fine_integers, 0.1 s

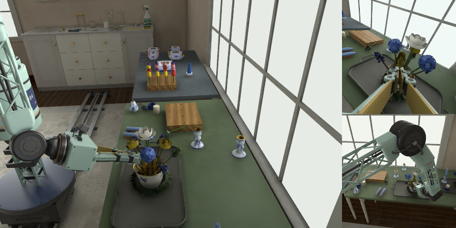R 744 -576 127, 80 37 -48, 48 -86 15, 1. Base. Camera 849 -1296 689, 4 88 -48, 100 -6 -3
74437,-57561,12723,-24760,-7704,-15320,115,0,0,0

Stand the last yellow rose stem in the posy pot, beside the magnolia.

74472,-57579,12677,-24784,-7697,-15316,1215,-2,-16,0
